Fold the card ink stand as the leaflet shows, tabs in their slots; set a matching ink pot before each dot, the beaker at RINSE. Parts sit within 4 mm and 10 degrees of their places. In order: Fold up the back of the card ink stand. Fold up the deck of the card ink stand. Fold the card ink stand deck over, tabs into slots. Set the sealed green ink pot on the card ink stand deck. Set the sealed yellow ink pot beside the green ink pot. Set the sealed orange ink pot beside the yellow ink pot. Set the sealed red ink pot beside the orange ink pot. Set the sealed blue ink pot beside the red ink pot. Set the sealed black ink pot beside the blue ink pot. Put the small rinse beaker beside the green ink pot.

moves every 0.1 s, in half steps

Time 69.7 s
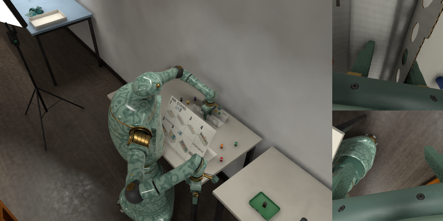C544 R525805431500600500489500401110e459773413 L566883628493600494422491438041e514808671

L499518501488500516500
L499516501488500516496
L500516500488500513500
L500518500492500509496
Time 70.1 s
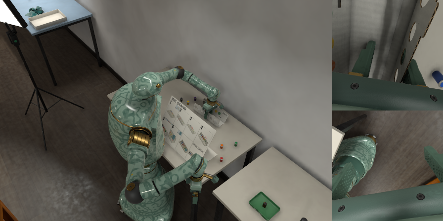C544 R525805431500600500489500401110e459773413 L567883628484598487424480439039e516808670

hold
L497520500497500503496
hold
hold
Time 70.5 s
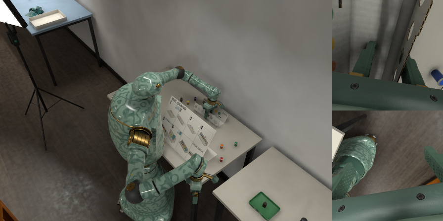C544 R525805431500600500489500401110e459773413 L567882628483598486424478439038e516808670

hold
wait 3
L497518500495502507500
L497516500492502509500
L499516501491502514500
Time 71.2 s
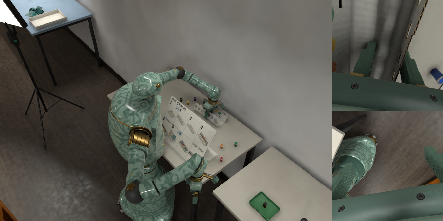C544 R525805431500600500489500401110e459773413 L567882628481597484424475440037e517808669

L499516501491502514496
L500516503491502514500
L500516503489502512496
L500516503489502512500
